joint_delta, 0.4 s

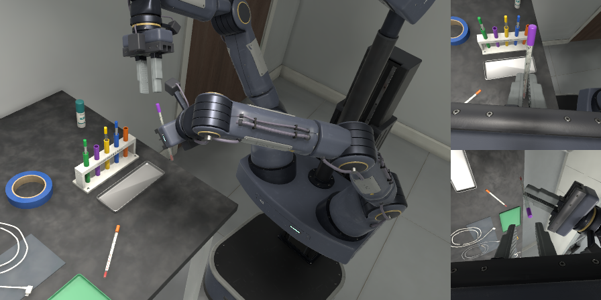R joints 43 17 54 56 -1 93 -6, 491 -277 358, 31 56 -77, -26 83 50, 28. L joints -34 53 10 39 13 82 127, 489 -207 265, -14 -64 -76, -99 10 10, 7. Torso joints 356. Camera 1000 325 907, -61 -43 -67, -69 71 17

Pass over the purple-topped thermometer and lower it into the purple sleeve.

R458493490537449479516492 L500501500498500501499493
